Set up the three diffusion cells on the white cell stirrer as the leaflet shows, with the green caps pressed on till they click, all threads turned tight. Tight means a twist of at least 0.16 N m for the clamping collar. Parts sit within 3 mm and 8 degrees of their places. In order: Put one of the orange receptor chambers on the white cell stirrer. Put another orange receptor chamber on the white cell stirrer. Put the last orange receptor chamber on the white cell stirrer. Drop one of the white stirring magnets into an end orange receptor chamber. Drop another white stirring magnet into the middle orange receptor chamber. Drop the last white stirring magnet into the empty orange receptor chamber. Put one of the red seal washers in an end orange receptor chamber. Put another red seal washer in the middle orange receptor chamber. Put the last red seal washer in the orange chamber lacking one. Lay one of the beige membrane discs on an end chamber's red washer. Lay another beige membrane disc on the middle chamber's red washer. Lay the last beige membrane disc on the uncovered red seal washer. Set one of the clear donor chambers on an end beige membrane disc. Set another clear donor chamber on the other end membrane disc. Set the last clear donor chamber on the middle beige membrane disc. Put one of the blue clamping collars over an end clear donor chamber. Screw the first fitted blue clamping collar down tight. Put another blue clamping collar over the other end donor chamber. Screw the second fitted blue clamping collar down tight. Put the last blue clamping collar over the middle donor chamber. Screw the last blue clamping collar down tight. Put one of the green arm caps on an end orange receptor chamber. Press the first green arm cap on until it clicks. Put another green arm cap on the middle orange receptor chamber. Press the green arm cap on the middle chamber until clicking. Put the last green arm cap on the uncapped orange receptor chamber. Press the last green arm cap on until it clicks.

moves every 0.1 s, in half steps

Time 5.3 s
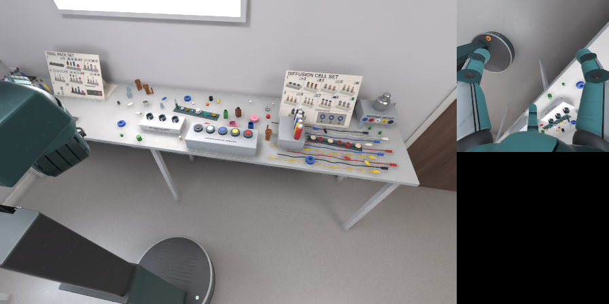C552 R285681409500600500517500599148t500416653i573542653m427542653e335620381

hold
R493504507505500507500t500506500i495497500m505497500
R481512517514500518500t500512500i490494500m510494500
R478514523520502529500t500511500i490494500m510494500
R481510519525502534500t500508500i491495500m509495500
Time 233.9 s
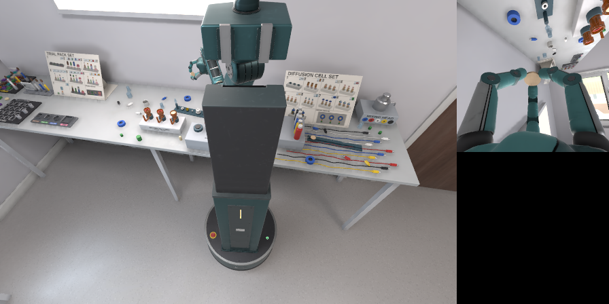C552 R434686535430566527433453443025t500479652i517510652m481511652e487668454

R413526460508442469500m506495497
R416524457510442470500m506495497
R421522456510442470500m506495497
R425524453512442470500i494497498m506495497
R427522454512442472500m506495497
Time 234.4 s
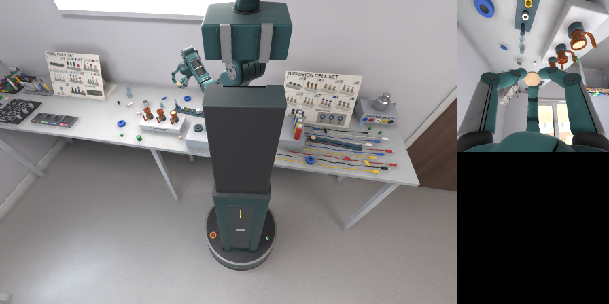C552 R414693523444583500462475411026t500479652i517510652m481511652e475662455

R432520453513444473500m506495497
R436518452514444471500m506495497
R439516451516442471500m506495497
R441514451516442471500m506495497
R444512452515444473500m506495497
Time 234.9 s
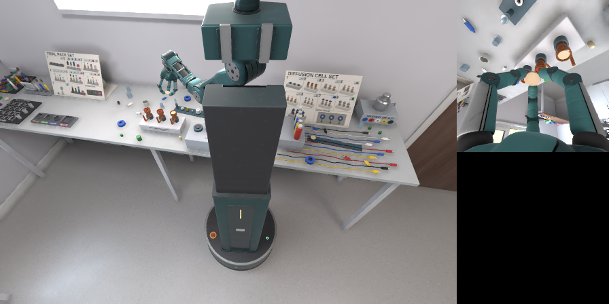C552 R398698510471595490508491401026t500479652i517510653m481511652e463656453

R446510453517444474500m506495497
R450510456517446476500m506495497
R453508459517450476500m506495497
R460512464516456479500i493497497m506495497
R468518471512464485500i493497497m506495497
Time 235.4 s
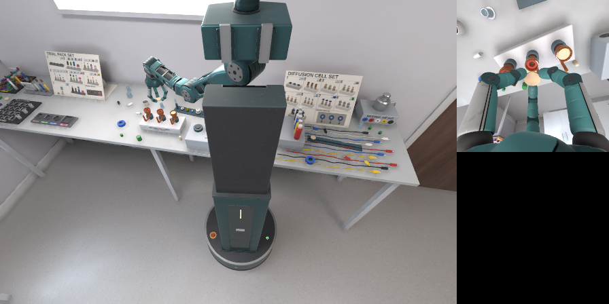C552 R387701500496600496549499413026t500479652i517510652m481511652e452650448

R478528480509474490500m506495497
R487530486506484493500m506495497
R496522493m506495497
R498508499m506495497
Rm506495497
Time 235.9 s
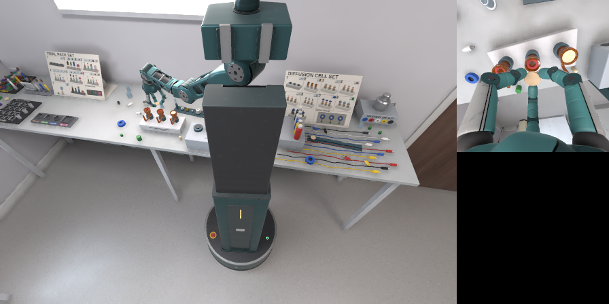C552 R385706497501600500558499418025t500479652i517510652m481511652e449649446

Rm506495497
R500502500m506495497
R502518501m506495497
R502536501502498501500m506495497
R502544501m506495497
R502542501m506495497
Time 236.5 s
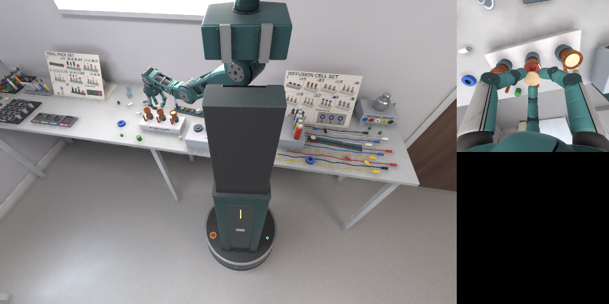C552 R385712498500600500558500419025t500479652i517510652m481511652e449650446

R500532500m506495497
R500524500m506495497
R500512500m506495497
Rm506495497
Rm506495497
Rm506495497
